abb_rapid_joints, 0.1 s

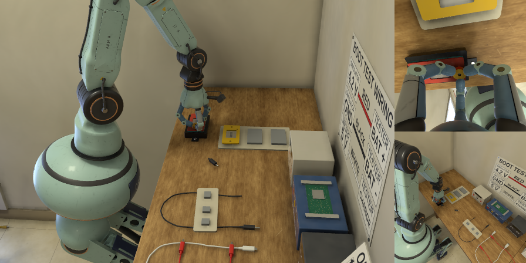R joints -25 -1 142 -10 28 165, 235 119 36, 1 1 -100, -67 -75 -1, 19, tips 0 -18 132, 15 7 132, -15 9 132. Torso joints 165. Camera 324 -1143 811, -6 85 -53, 100 4 -4
MoveAbsJ [-25.0,-0.8,142.5,-9.5,28.1,164.7], vmax, fine, tool0;
g_MoveTo 18.9;
Set_thumb [0.0,-18.1,131.6];
Set_index [14.5,6.9,131.8];
Set_middle [-15.5,9.4,132.3];
Set_torso [164.9];

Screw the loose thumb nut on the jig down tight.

MoveAbsJ [-25.1,-0.7,142.6,-9.5,27.9,160.8], vmax, fine, tool0;
g_MoveTo 23.9;
Set_thumb [0.0,-22.2,131.6];
Set_index [17.5,8.9,131.8];
Set_middle [-18.5,11.4,132.3];
